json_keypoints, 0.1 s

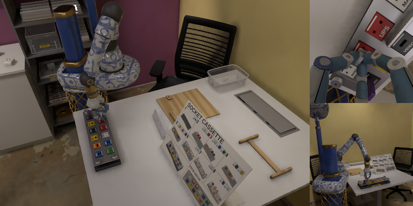R 73 -353 87, 8 4 -100, -88 -46 -8, 5, tips 0 -13 146, 8 6 144, -7 5 144. Base. Camera 489 -1253 962, -10 76 -64, 99 11 -2
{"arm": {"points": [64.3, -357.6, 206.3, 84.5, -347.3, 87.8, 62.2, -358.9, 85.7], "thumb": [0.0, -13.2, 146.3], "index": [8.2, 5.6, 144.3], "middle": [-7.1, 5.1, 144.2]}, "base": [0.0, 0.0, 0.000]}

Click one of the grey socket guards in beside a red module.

{"arm": {"points": [62.4, -357.8, 202.0, 81.2, -348.3, 83.4, 63.7, -357.9, 81.6], "thumb": [0.0, 2.6, 137.4], "index": [5.0, -5.5, 139.3], "middle": [-5.9, -5.2, 140.4]}, "base": [0.0, 0.1, 0.000]}
